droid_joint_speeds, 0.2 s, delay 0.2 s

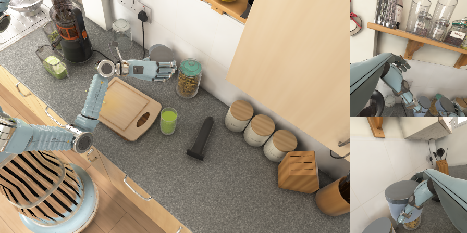R joints 30 13 -6 99 -35 -71 103, 667 -271 1157, 80 23 -56, 36 -92 14, 98, tips 16 27 127, 25 143 127, 6 140 127, -11 134 122, -27 138 106. L joints 62 33 4 103 53 -89 66, 594 82 1428, 4 -81 -58, -100 -4 -3, 108, tips 16 -23 126, 25 -155 127, 7 -155 127, -11 -156 122, -28 -156 103. Torso joints 538. Camera 52 -772 2094, 42 27 -87, 63 -77 7

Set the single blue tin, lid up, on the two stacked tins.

[0.44, -0.03, -0.29, -0.75, -0.04, 0.12, 0.42, 0.23, 0.000, 0.000, 0.000, 0.000, 0.000, 0.000, 0.000, 0.000, 0.000, 0.000, 0.000, 0.000, 0.000, 0.000, 0.000, -0.01, 0.00, 0.00, 0.01, 0.00, 0.00, 0.00, 0.00, 0.000, 0.000, 0.000, 0.000, 0.000, 0.000, 0.000, 0.000, 0.000, 0.000, 0.000, 0.000, 0.000, 0.000, 0.000, 0.001]
